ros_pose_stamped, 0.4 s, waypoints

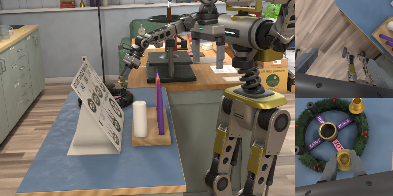R 360 -528 958, 57 -7 -82, -12 -99 0, 28. L 458 306 1204, 0 0 -100, 0 -100 0, 110. Base. Camera 1261 1358 1507, -46 -83 -30, -87 49 -4
right_pose: {position: {x: 0.3599, y: -0.5282, z: 0.9583}, orientation: {x: 0.953, y: -0.056, z: 0.298, w: 0.018}}
right_gripper: {position: 0.0275}
left_pose: {position: {x: 0.4575, y: 0.3060, z: 1.2036}, orientation: {x: 1.000, y: 0.000, z: 0.000, w: 0.000}}
left_gripper: {position: 0.1100}
base: {forward: 0.0000, left: 0.0000, turn_left: 0.000}

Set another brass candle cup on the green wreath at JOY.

right_pose: {position: {x: 0.3585, y: -0.5293, z: 0.9531}, orientation: {x: 0.952, y: -0.059, z: 0.299, w: 0.018}}
right_gripper: {position: 0.0000}
left_pose: {position: {x: 0.4575, y: 0.3061, z: 1.2036}, orientation: {x: 1.000, y: 0.000, z: 0.000, w: 0.000}}
base: {forward: -0.0001, left: -0.0001, turn_left: 0.000}
